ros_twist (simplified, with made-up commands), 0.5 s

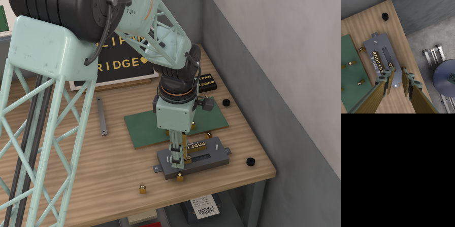R 720 131 76, 2 0 -100, -92 -40 -2, 26. Base. Camera 30 -366 1077, 57 43 -70, 59 -81 -1

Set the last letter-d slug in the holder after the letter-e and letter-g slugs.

twist: {linear: {x: -0.121, y: 0.037, z: 0.000}, angular: {x: 0.00, y: 0.01, z: -1.46}}
gripper: {position: 0.026}
cmd_vel: {linear: {x: 0.000, y: 0.000}, angular: {z: 0.000}}
